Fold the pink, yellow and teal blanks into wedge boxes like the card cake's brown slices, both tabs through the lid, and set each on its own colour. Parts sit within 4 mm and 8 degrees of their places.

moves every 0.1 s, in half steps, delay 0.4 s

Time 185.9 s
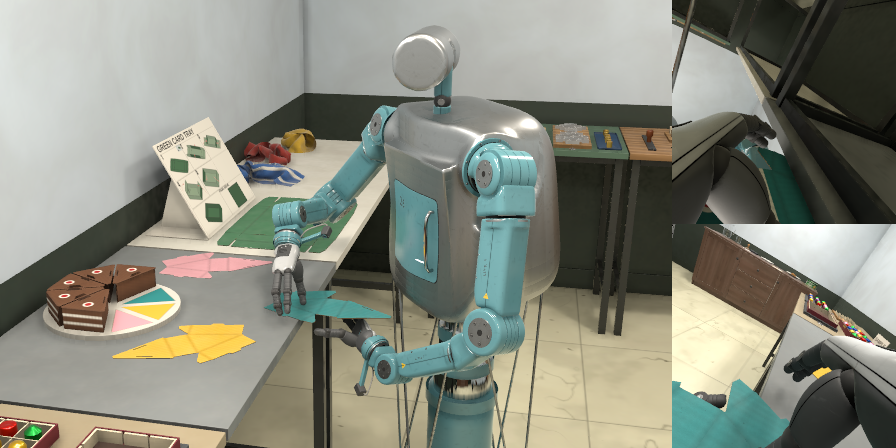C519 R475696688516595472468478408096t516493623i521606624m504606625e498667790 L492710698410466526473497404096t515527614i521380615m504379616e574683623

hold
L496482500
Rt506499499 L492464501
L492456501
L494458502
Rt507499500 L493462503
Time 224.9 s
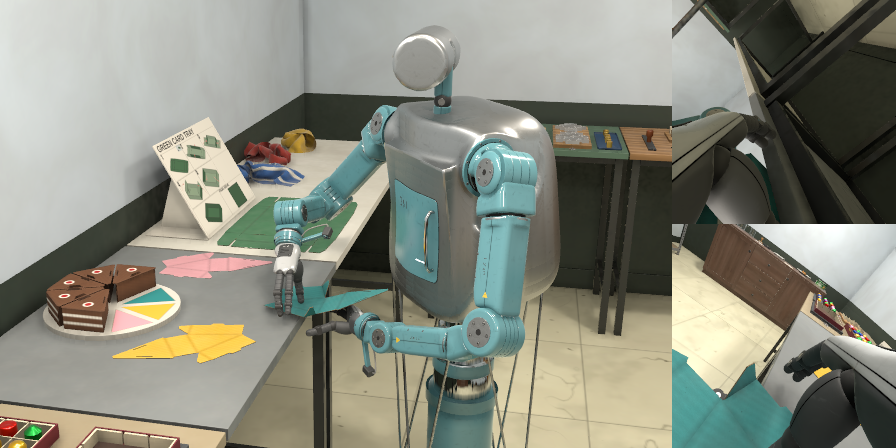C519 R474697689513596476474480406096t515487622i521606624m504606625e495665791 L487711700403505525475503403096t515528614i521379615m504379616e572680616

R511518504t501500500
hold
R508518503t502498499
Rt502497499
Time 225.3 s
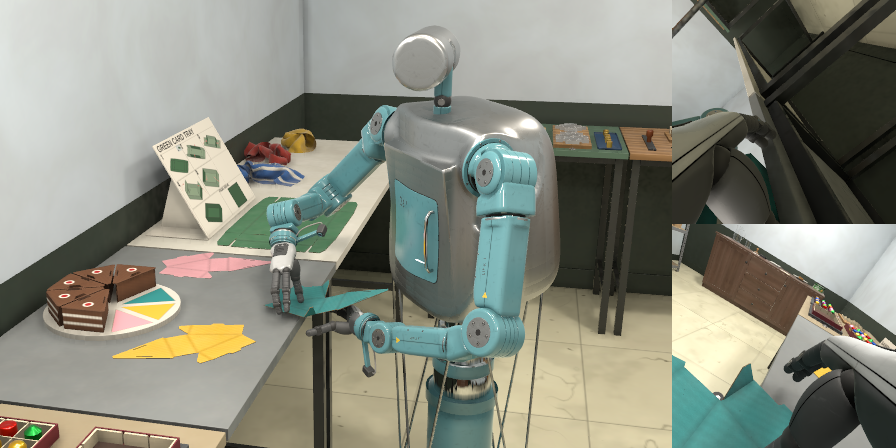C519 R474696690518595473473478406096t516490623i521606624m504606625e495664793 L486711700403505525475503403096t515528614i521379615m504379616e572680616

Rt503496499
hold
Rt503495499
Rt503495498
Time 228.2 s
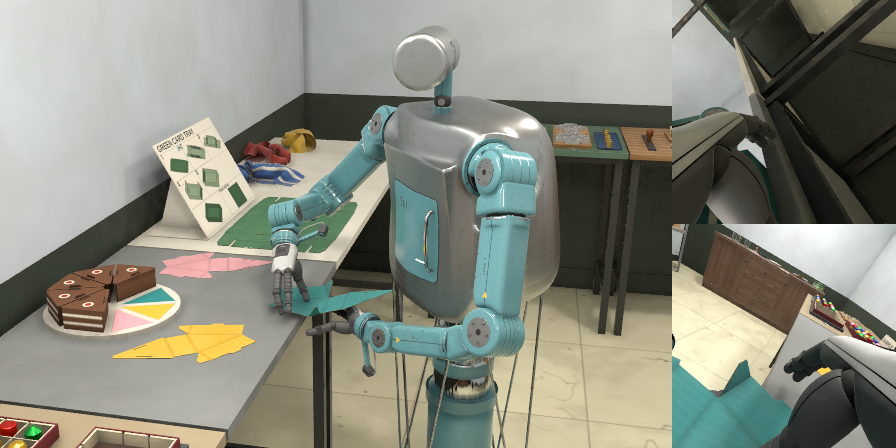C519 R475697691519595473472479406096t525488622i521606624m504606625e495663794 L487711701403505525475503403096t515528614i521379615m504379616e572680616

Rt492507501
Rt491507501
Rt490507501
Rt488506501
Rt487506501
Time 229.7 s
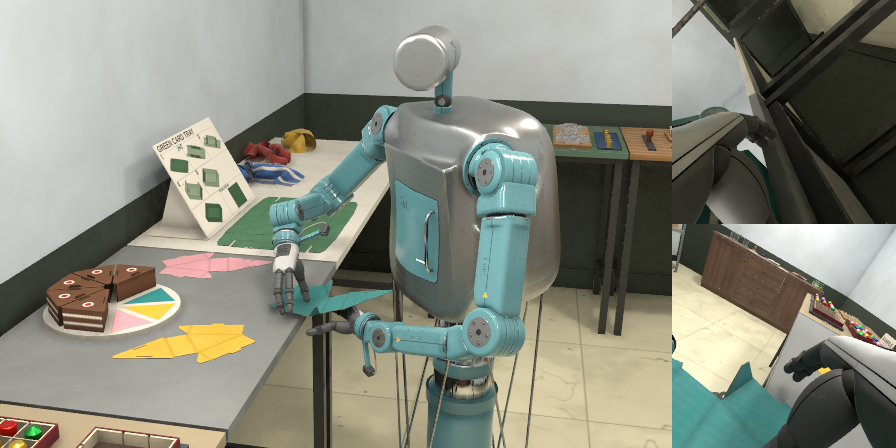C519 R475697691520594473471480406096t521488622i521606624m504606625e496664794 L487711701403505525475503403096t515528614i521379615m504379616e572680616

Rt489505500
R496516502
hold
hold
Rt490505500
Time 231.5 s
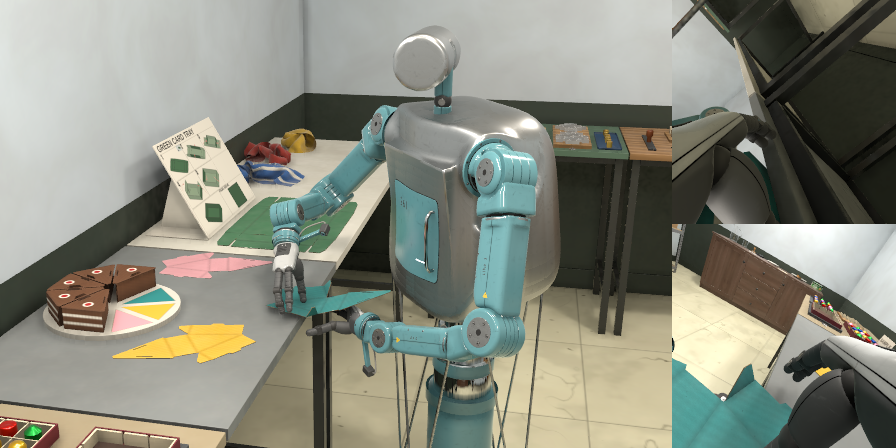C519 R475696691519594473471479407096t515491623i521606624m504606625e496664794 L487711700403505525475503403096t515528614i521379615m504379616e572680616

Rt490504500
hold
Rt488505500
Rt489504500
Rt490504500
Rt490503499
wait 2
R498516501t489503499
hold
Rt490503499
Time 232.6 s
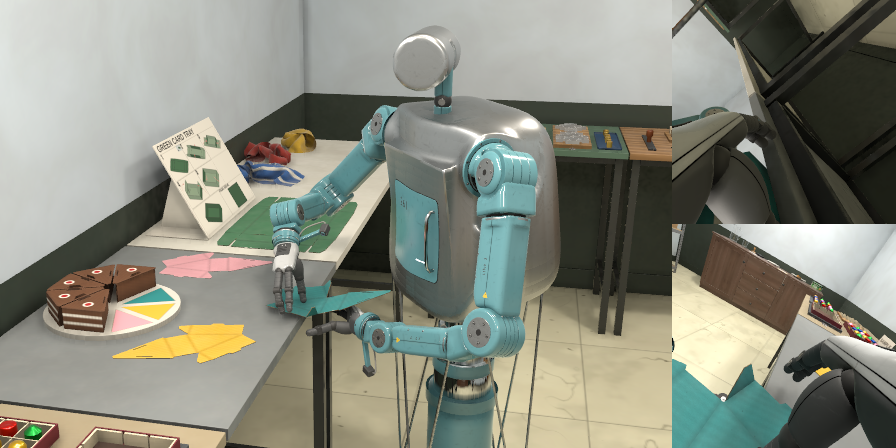C519 R475696691519594473471479407096t515491623i521606624m504606625e496664794 L487711700403505525475503403096t515528614i521379615m504379616e572680616

Rt491503499
Rt493503499
Rt494502500
R498516501t498502500
Rt499501500
Rt496502500
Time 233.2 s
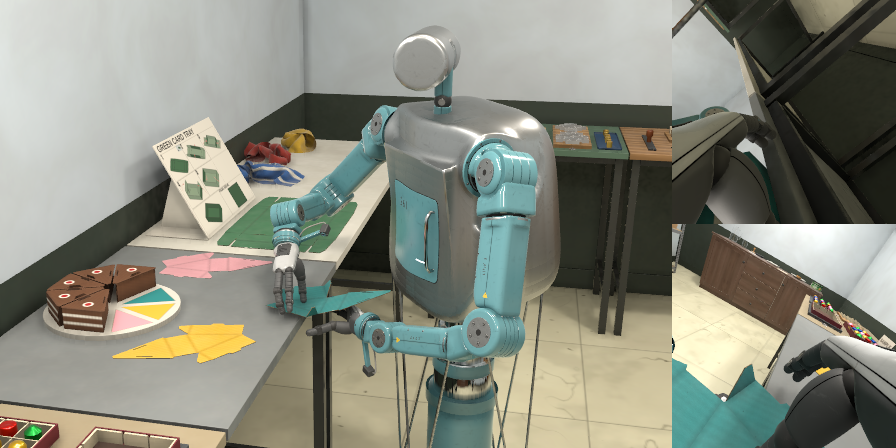C519 R475696691519594472471478407096t515491623i521606624m504606625e496664794 L487711700403505525475503403096t515528614i521379615m504379616e572680616

R501516502t497501500
R501516502t495502500
Rt497502500
Rt495502500
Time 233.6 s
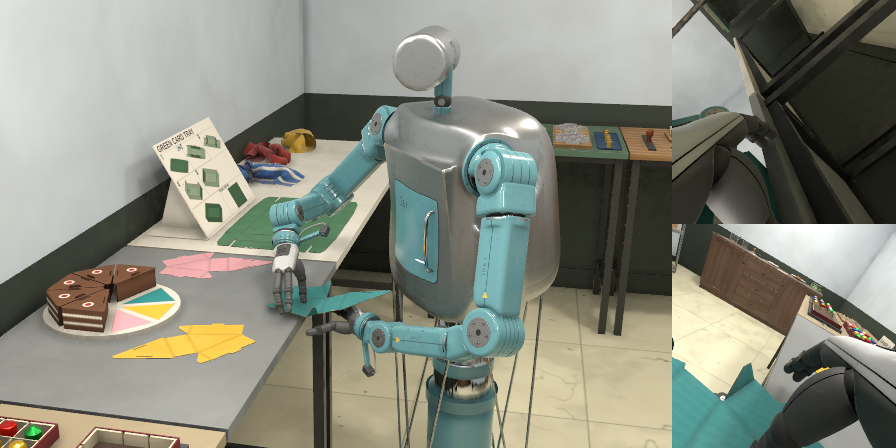C519 R475697690518594472472478407096t517491623i521606624m504606625e496664794 L487711700403505525475503403096t515528614i521379615m504379616e572680616

R501514502
R501512502
R501510502
hold
R500510500t497501500
Rt495501500
Rt496501500
Rt495502500
Rt496502500
hold
Rt495502500
Rt496502500
L498500501
Rt495502500 L494494502500496500500
Rt496502500 L493486503500494500500
Rt497502500 L495478504
Rt498501500 L496472502500498500500
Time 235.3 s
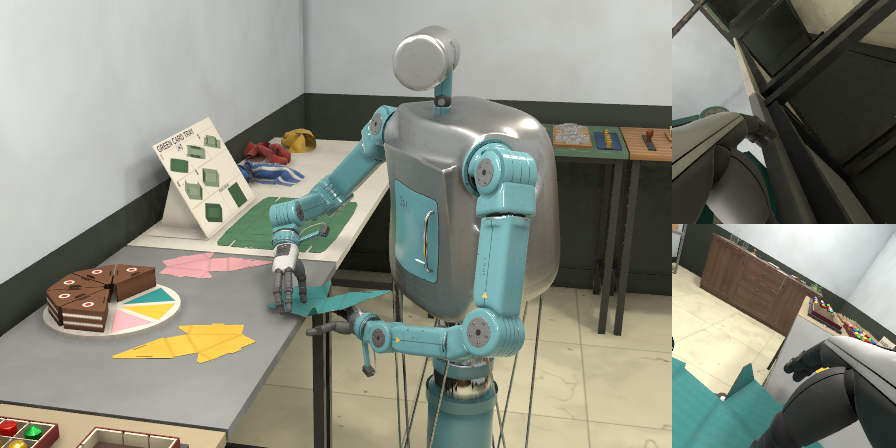C519 R475697690518594472472478407096t517491623i521606624m504606625e496664794 L487711700403505525475503403096t515528614i521379615m504379616e572680616

Rt497501500 L497472499500498500500
Rt497501500 L498472501
Rt495502500 L499470503
L500470500
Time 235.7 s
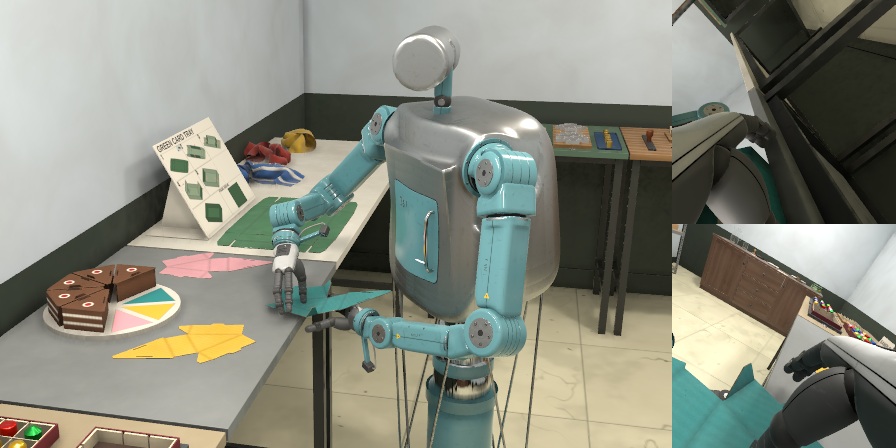C519 R475697690518594472472477407096t517491623i521606624m504606625e496664794 L486708701403505522478503403096t515528614i521379615m504379616e574681617

L500472500m500499499
R501510502t497502500 L498478501
Rt496502500 L498488501t498499500m499500499
Rt495502500
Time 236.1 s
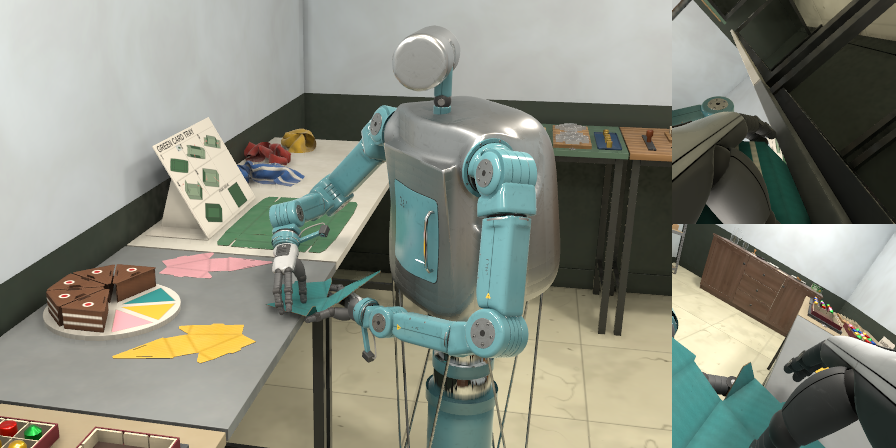C519 R475697690518594472472477407096t517491623i521606624m504606625e496664794 L485703701403505522479503402096t516528614i521379615m504379616e574681616

Rt499501500 L500498500t497500500
Rt500501500
Rt496501500 Lm499500501
Rt495501500
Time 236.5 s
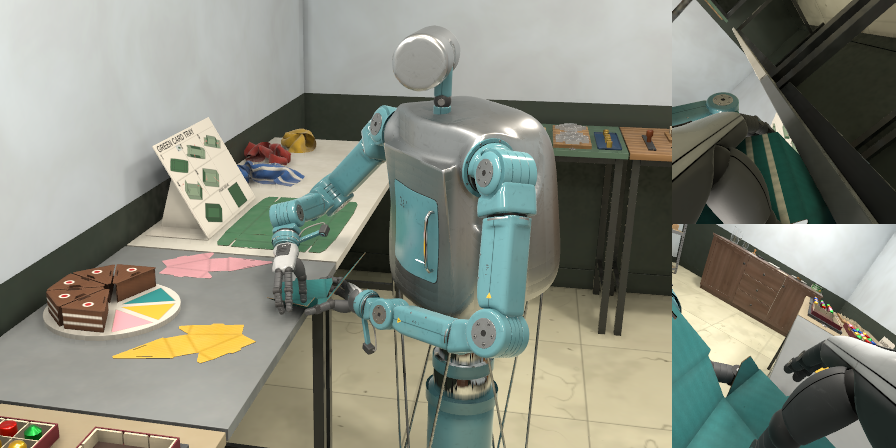C519 R475696691518594472472478407096t517491622i521606624m504606625e496664794 L485698701402505521479503402096t517527614i521379615m505378615e574680615

Li500504503m499499500
L498498501500498500500t499500500i500509506
Rt500501500 Lt499496502i500507504m500503501
L500498500t500485506i500508502m500507502
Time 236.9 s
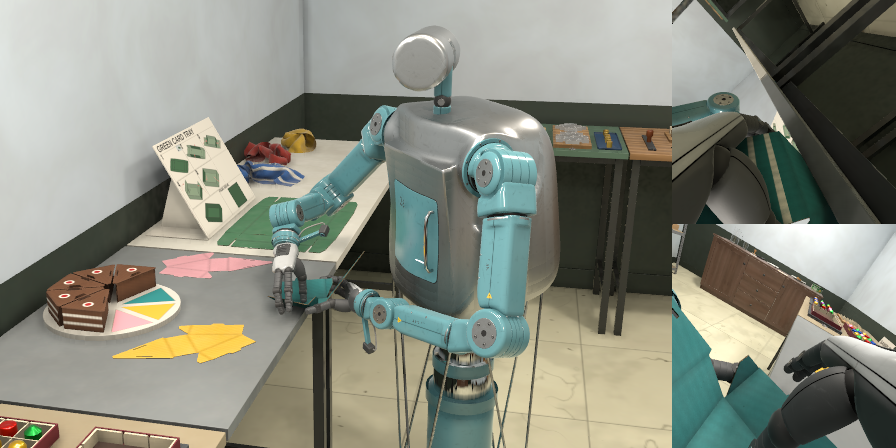C519 R475697691518594472472477407096t517491622i521606624m504606625e496664794 L486697701402505521479503402096t516528614i521379615m504378615e575680615

Rt495501500 L502498499t500474510i499513503m500511504
L504500498t500471509i499514503m500511503
Lt500476507i499514504m500509503
Rt497503500 L501500502t499483504i500512503m500507502
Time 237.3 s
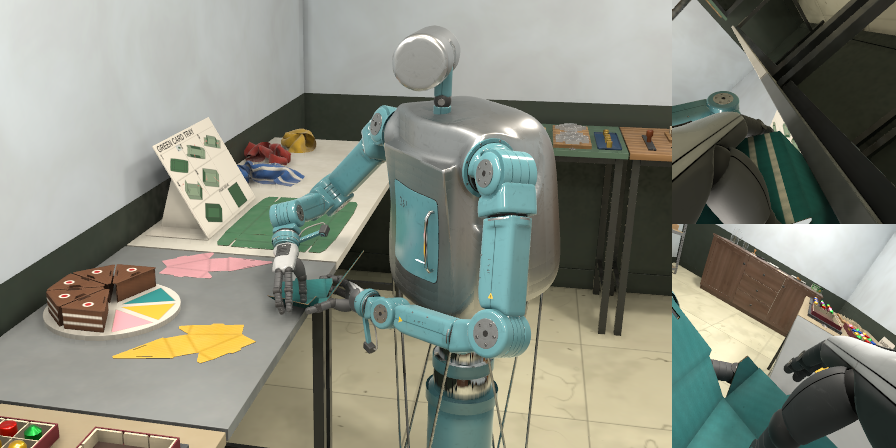C519 R475697691518594472472477407096t517491622i521606624m504606625e496664794 L486697701402505521480503402096t516527614i521385619m504379616e575680616

L501500502i500512503m500503501
Rt499504501 Lt499488501i500513503m500503501
R500508500t500503501 Lt498485503i500514507m500509506
R492506501t501502501 L492500501t498494502i500508505m500506505
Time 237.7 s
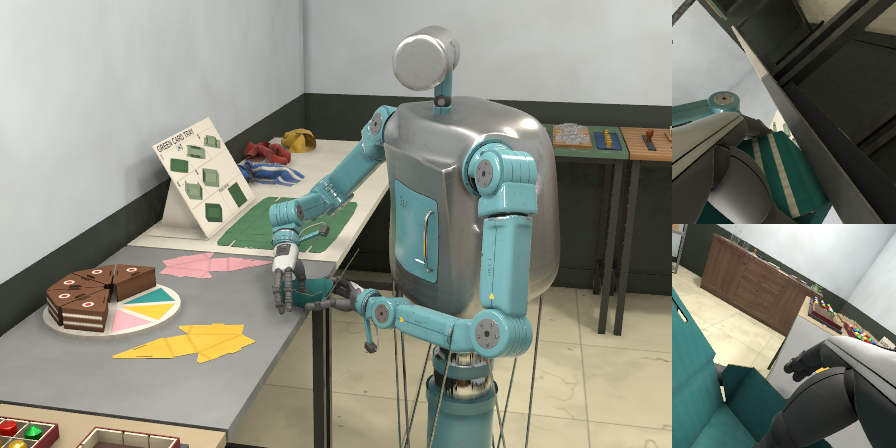C519 R475697691518594472472478407096t514489622i521606624m504606625e496664794 L486697701402505520480503402096t517505623i521395621m504391619e576680615

R484506503t503502501 L479500502t498500502i500507504m500502504
R475508507t499501500 L469500505t499499501i498510503m500495500
R469508509 L464500507t500496501i498508502m500494499
R465508509t499500500 L462500508t501494502i499505502
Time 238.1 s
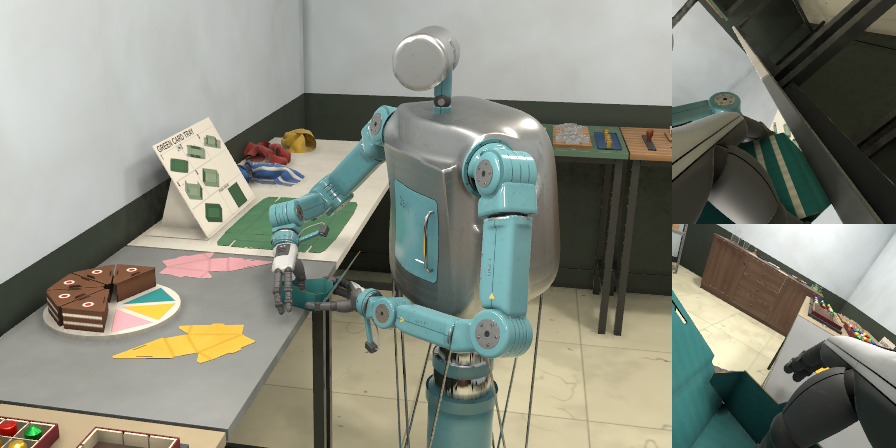C519 R475697691518594472472478407096t513491622i521606624m504606625e496664794 L487697701402505521479504402091t516502624i521397623m504395622e576680615

R463508510 L459500507t501495502m500499500
R463508510t501500500 L462500508i499504501
R468508507t499500500 L466500508t501496501i499504501
R480508504t502500500 L478500505i499504501
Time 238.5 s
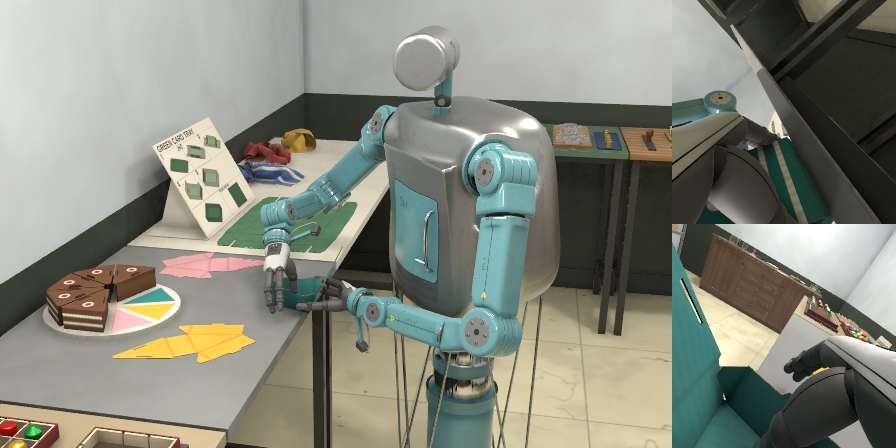C519 R469697692518594472472477407096t514493622i521606624m504606625e494662794 L481697702402505521479503402096t515515622i522393624m504393625e571680616

R494508502 Li499503501
Rt499500500 Lm500499500
Lt499497501
Lt499498501
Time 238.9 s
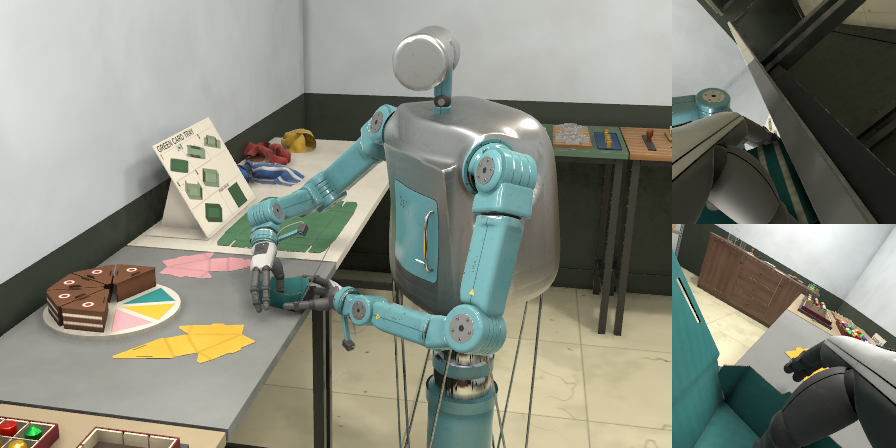C519 R462697693518594471472477407096t515493622i521606624m504606625e491661793 L474697704402505521479503402096t516518621i522393624m504393625e564680619

hold
Rt497501500
Rt498501500
Rt498500501i500499500m500499500 Li500501501
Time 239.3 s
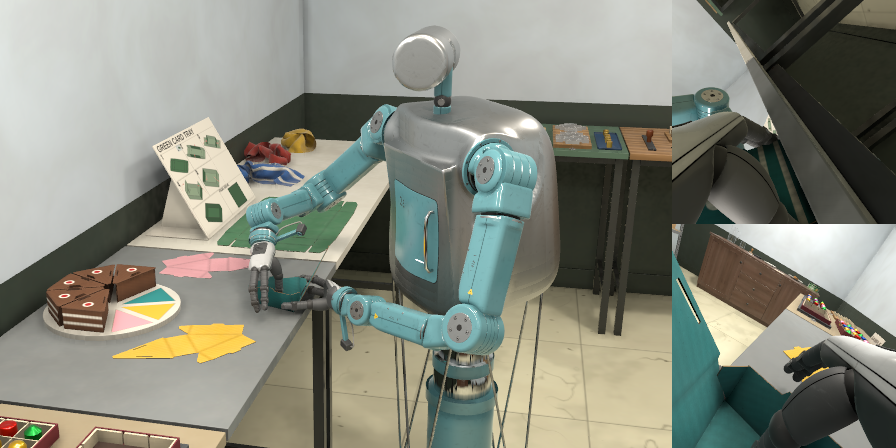C519 R461697693518594471472477407096t515492622i521606624m504606625e491661793 L473697704402505521479503402096t516515622i522393624m504393625e563680619

Rt500498501 L512502497t500498501i500501500
Rt501506503i500494502m500496500 L531504495t500501500i500499500
Rt501515504i500489503m500493501 L548508495t500502499i500498499m500499499
Rt501519504i500487503m500492501 L560512492499498498500t499502499i500497499m500498499
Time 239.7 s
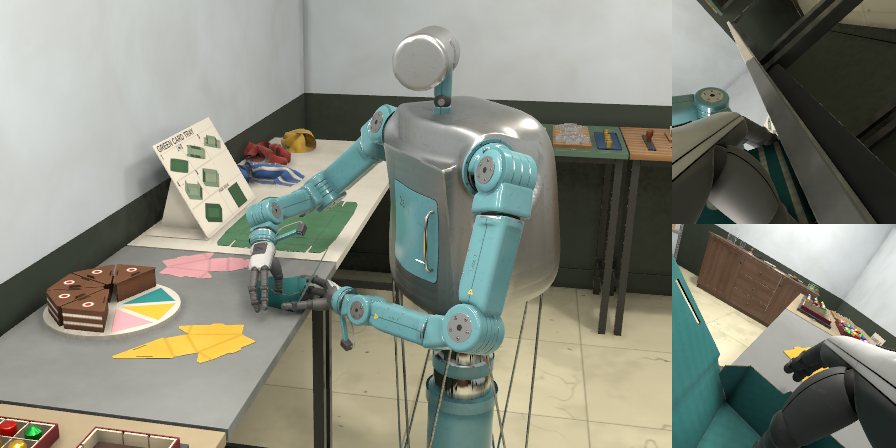C519 R461697693518594471472477407096t514492622i521606624m504606625e491661793 L473697704402505521480503402096t515518621i521393624m504392625e563680619

Rt497499500i500502500m500499500 L567524484497494497500t500503498i500497498m500497498
Rt500496499m500502499 L569536474493490494500t500506496i500493496m500493496
Rt498490497 L551532452492492491500t500504497
Rt499490497 L520516426490498487500t499501498
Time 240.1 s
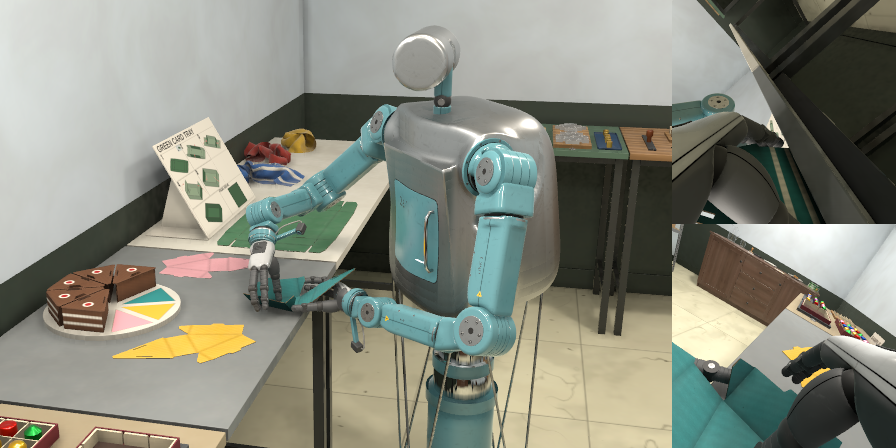C519 R461696694518594472472478407091t515493624i521598627m504601626e491661793 L480698703402505521480503402096t516519621i522392623m504392624e569681618

Rt499490497m500501500 L493500407491502484500t500498500
Rt498489497 L481494401490504482500
L479492402490504482500t502499501
Rt498490497 L478490403490504482500t499500500
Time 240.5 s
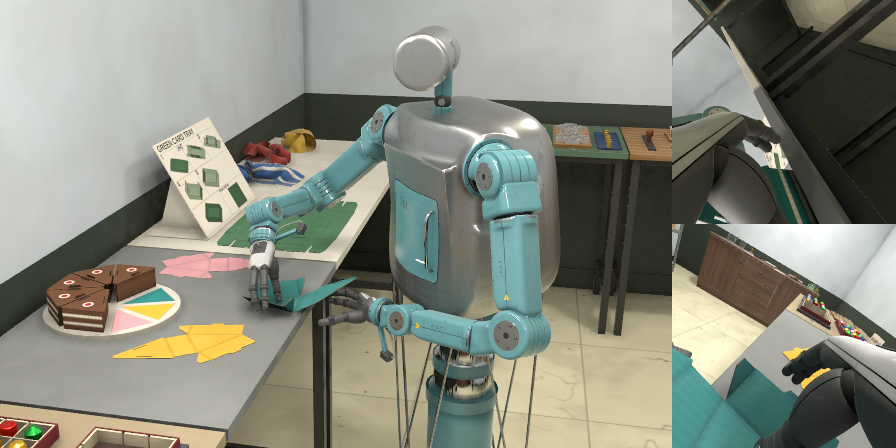C519 R461696693518594472472477407089t516497626i521601626m504602625e491661792 L492704697402510515485500401096t516523618i522387620m504386621e585681616

Rt498493497 L475476422490504478500t499500500
L472456445487502471500
Rt497500499 L470440472485498465500e423410453
Rt497502500 L470430491484496463500e418418472
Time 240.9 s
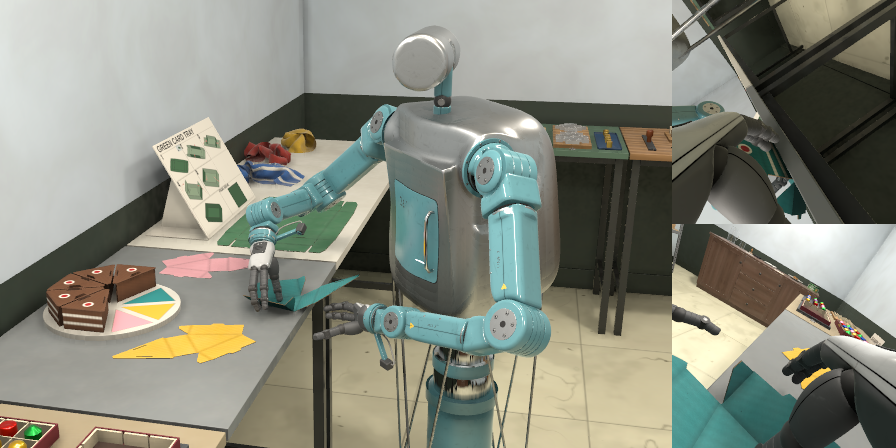C519 R461696693518594472472477407096t516489623i521602625m504602625e491661792 L490703674404525517482495402096t516521618i522385619m504384620e579668595

Rt497505501 L473426507484496463500e410422489
R501510502t497507502 L469428514481494462500
R499492503t498509503 L465444530485494465500
R496470502t497511503 L461464550487492471500
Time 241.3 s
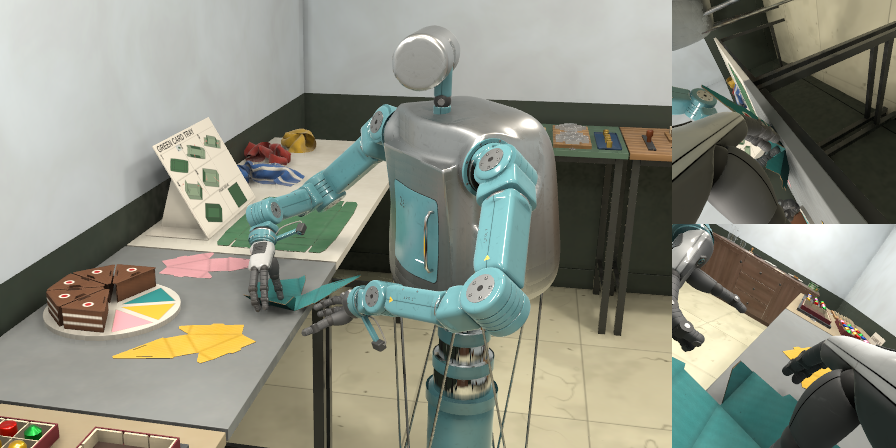C519 R461696693518594472472477407096t516485621i521602625m504602625e491661793 L485694663412546513480490403096t515521618i522385619m504384620e565649581

R492442501t499505502 L458478564489490474500
R489428505498498496500t501500500 L460486568490490476500
R475444517504496483500t502497500 L460492570492490477500
R457476532511494465500 L460500568493490479500
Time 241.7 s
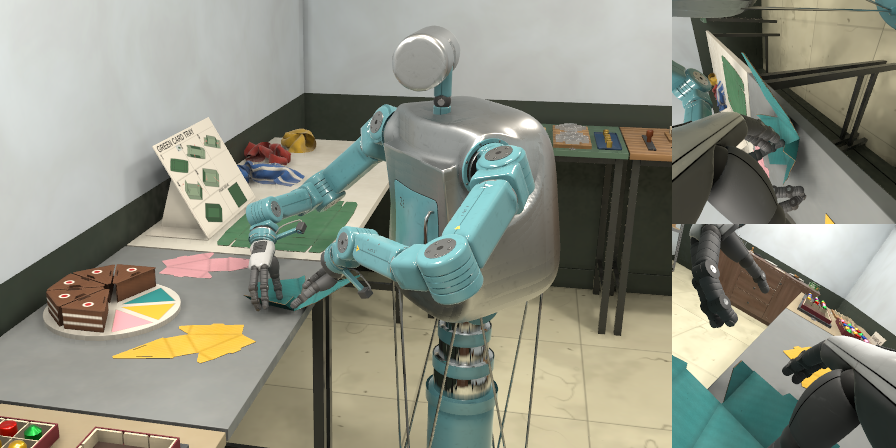C519 R461696694518594472472478406096t514489623i521602625m504602625e491660793 L480683666425566505480485403096t515521618i522385619m504384620e545634581

R446498541513492455500t501498500 L468516551495492483500
R446510541514490452500 L478538529495494485500
R454524535512490453500 L486548513497496488500
R464542527509492455500 L491548504499498492500
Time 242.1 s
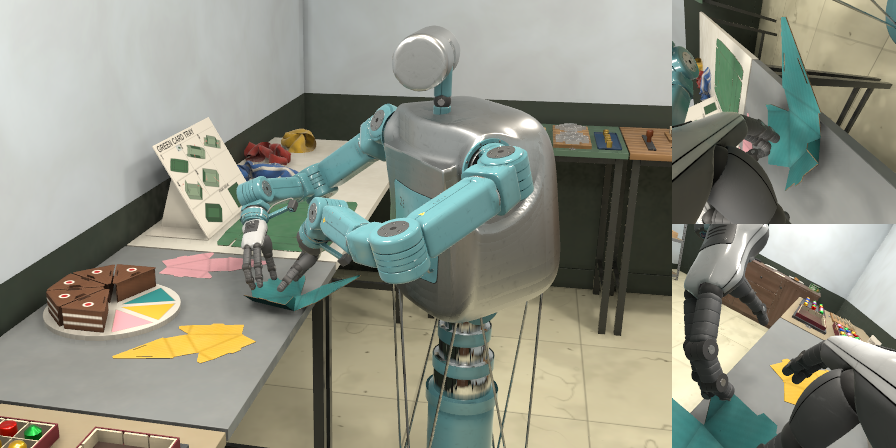C519 R457683696526593474472481406095t515492624i521602625m504602625e486656793 L471680681441580493485481403096t515521618i522385619m504384620e525631596

R479554516505496461500 L496532500
R492556506500498470500
R498538501498500481500 L500502500500500500500
R500518500
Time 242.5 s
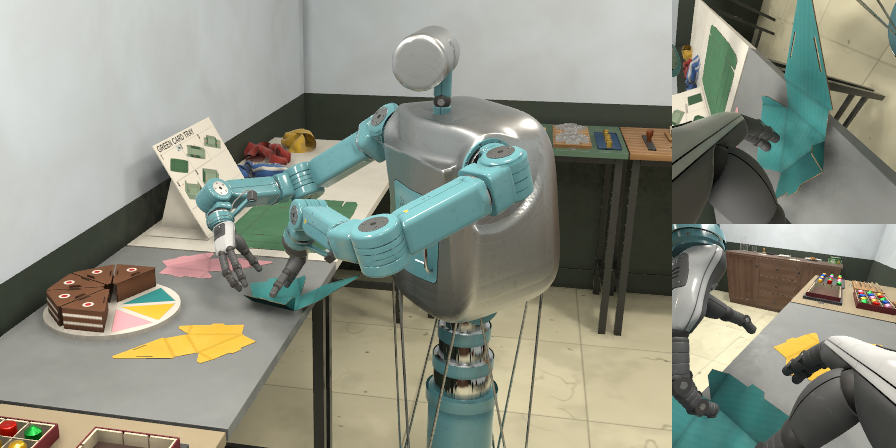C519 R449685704555582484475498403096t515491624i521602625m504602625e478653784 L466687687449585488487479403096t515521618i522385619m504384620e518633607

hold
hold
Rt500501500i500499500m500499500 L503518503
R503502501t500507500i500493500m500493500 L506536508500498500500
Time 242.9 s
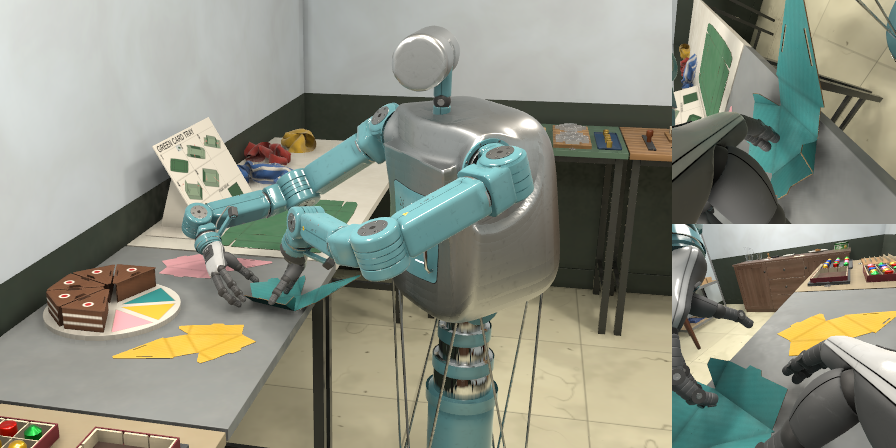C519 R447695706573567486478504403096t515491624i521602625m504602625e475655773 L466691687451586488487479403096t515521618i522385619m504384620e518635608

R512504502t500512500i500488500m500488500 L505536507e501514508
R520508502500498500500t500512500i500489500m500488500 L503526503
R527508501t500511500i500489500m500488500
R524504500t500496500i500488500m500488500 L499510498i501501500
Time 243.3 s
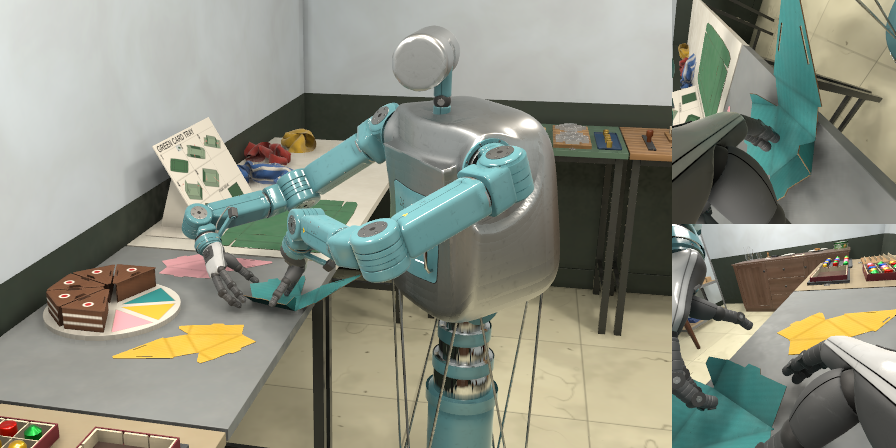C519 R447695706573567486478505403094t515492624i521601625m504602625e475655773 L466693687451586488487479403096t515521618i522385619m504384620e518635608

R522502499i500489500m500488500
R518500497i500489500m500488500
R513500499i500502500m500488500 Li502502501
R504500500m500488500 Li503502501
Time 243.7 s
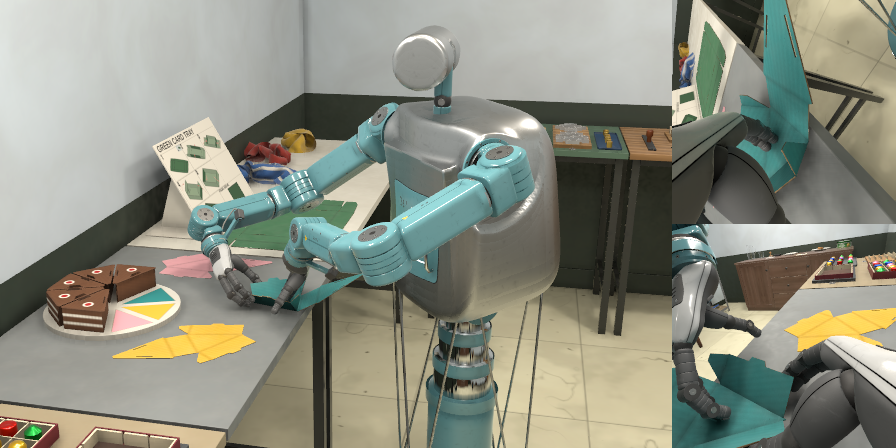C519 R450696706573567487479505402069t515505624i521589626m504589625e477656775 L467697688451586489487480403096t515521618i520384619m504384620e518637609

R502502499m500488500
R502502499t500501500i500497500m500500499
R503502501t500506501i500493500m500502499
R503500501t500510501i500491499m500502499 Li503503501
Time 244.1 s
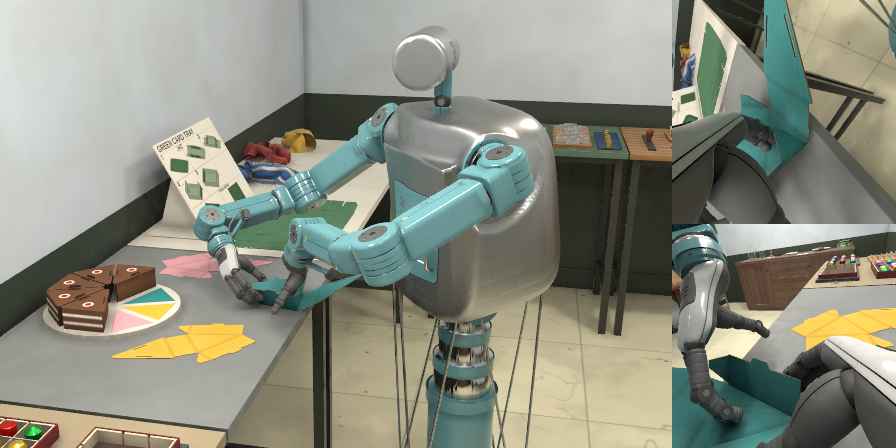C519 R454696706573567487478505402063t515498624i521579626m504572625e479658778 L467697689451587489487481403096t515521618i520384618m504384620e518638609

R503500501t500511501i500493499m500498499
R503500501t500509500i500494499m500497499
R502500499t500507500i500495500m500496500 Li503503502
R502500499t500505500i500495500m500496500 Li504503502
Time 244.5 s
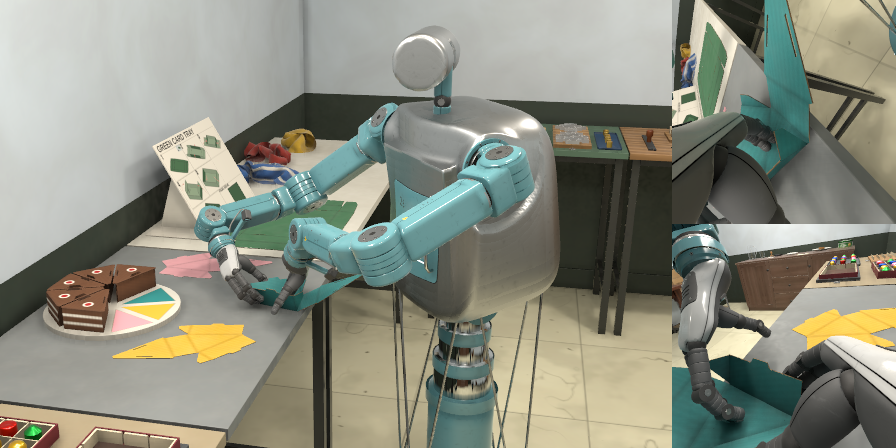C519 R455696706573567487478505402059t515500625i521578626m504570625e479658778 L467697689451587490487481403096t515521618i520384618m504384620e518638609

R504500498t501506499i500494499m500494499
Rt501507499i500493499m500493499 L500508496
Rt501508499i500493499m500491499
Rt500507499i500493500m500491500
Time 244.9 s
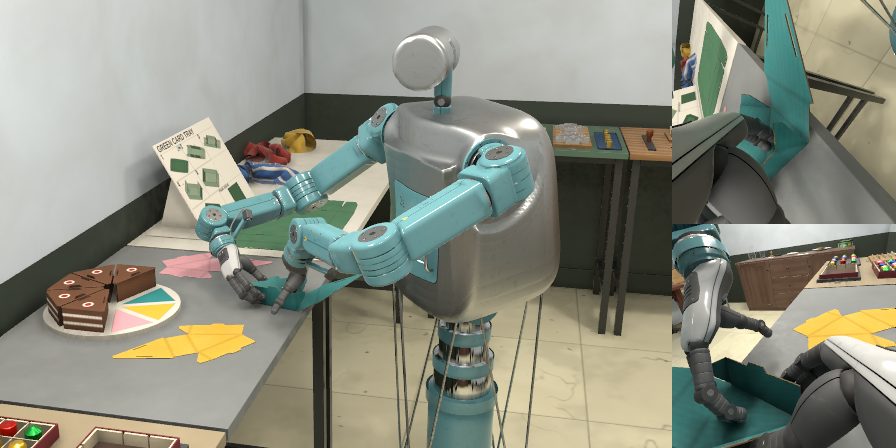C519 R455696706573567487478505402044t515510625i521572625m504568625e479658779 L467697689451587490487481403096t515521618i520385618m504384620e518638609

Rt499504499 Li504504502
Rm500493499
Rt500501500
hold
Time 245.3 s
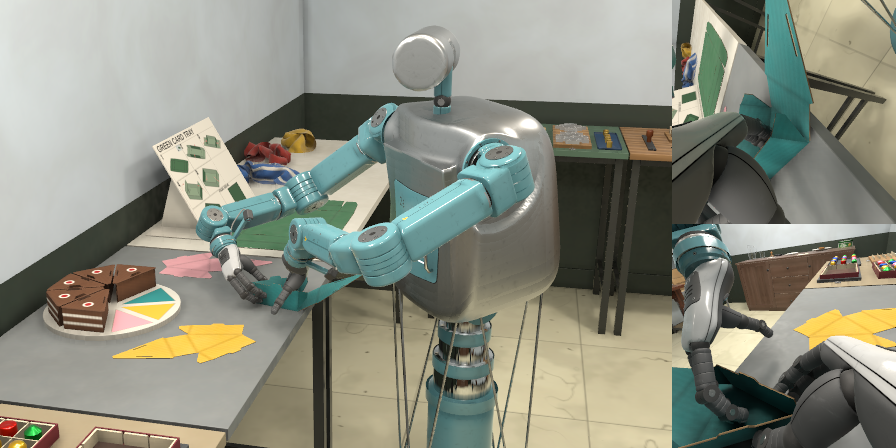C519 R456696706573567487478505402031t516517624i521564624m504562625e480658779 L467697689451587490487481403096t515521618i521384618m504384620e518638609

hold
Li503505503
hold
hold
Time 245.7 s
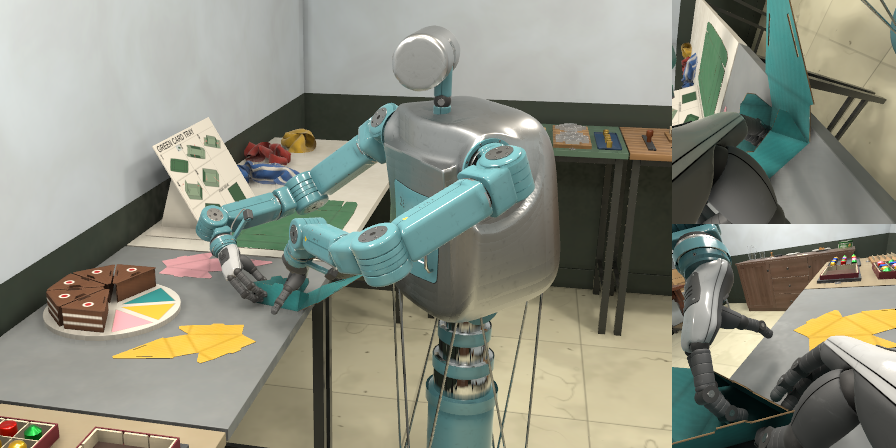C519 R456696705573567487478504402026t515518624i521560624m504559626e480658779 L467697689451587490487481403096t515521618i521384618m504384620e519638609

hold
Li503506502
hold
hold
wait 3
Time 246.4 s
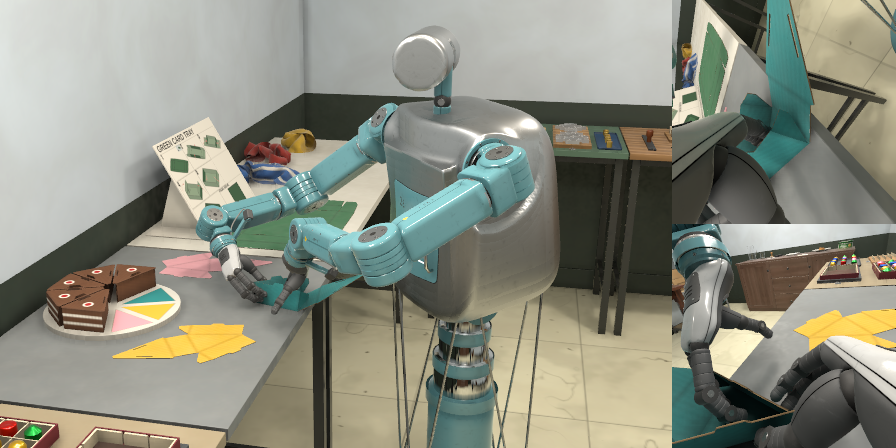C519 R456696705573567487478504402026t515518624i521560624m504559626e480658779 L467697689451587490487481403096t515521618i521385619m504384620e519638609

hold
R501502497
R500502491
R500502489
R499502487t500507499i500495499m501494499
R499500487i500495500
R499500487t500507499i500497500m500497500
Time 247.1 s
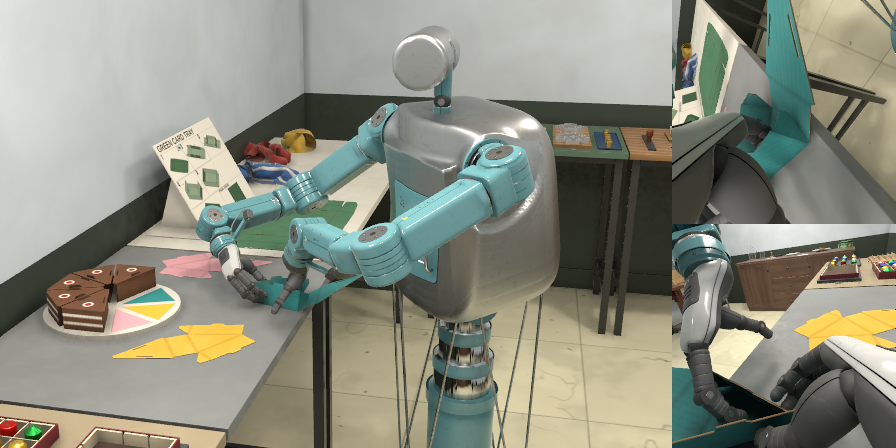C519 R456696705573567487478504402026t515518624i521560624m504558625e480658779 L467697689451587490487481403096t515521618i521385619m504384620e519638609

Rt500508499i500498500m500497500 Li502505502
hold
Rt501510498m500496499
Rt501511498i500498499 Li502503501
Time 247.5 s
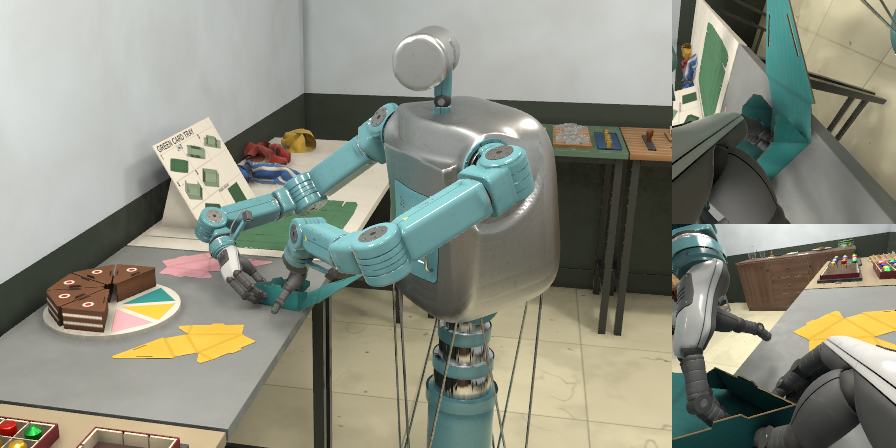C519 R456696703573567487479505402023t515518624i521557624m504555625e479658777 L467697689451587490487481403096t515521618i521386619m504384620e519638609

Ri500497499 L500504496494498501500t500498501i501503502m500503502
Rt501513498i500495499m501493498 L507474497495494504500t500493505i500507505m500509505
L518440497497492508500t500489506i500510506m500513505
L528420494499490513500t500490505i499512504m500513503
Rt500509499i499496499m500495498 L537428484501492517500t500487503i499512502m500512501
L549460461504498520500t500489501i500511500m500511500
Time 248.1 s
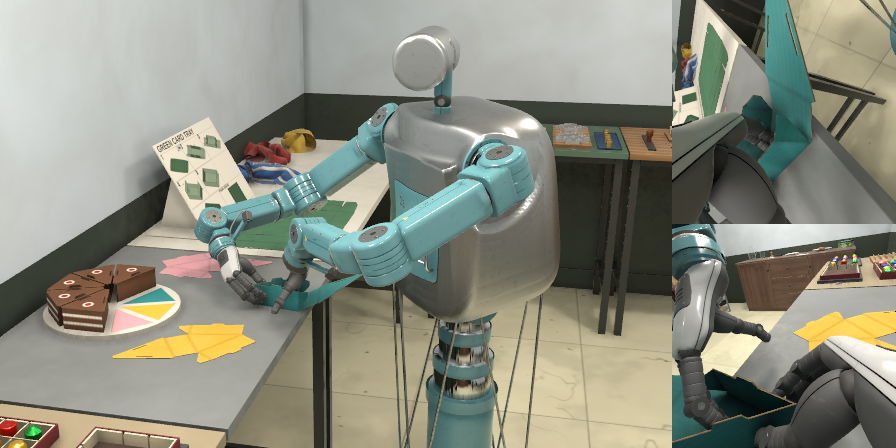C519 R456696702573567487479505402022t515519624i521556624m504555626e479658776 L467697689451587490487481403096t515521618i521387620m504385620e519638609

L561492441507502525500t500490500m500512500
Rt500510499 L568508431508504529500t500489500i500508499m500512500
R500502500t500511498i500495498m500494497 L567516434510504528500t500488500i500511500m500512500
L560538452511504535500t500488500i500513500m500512500
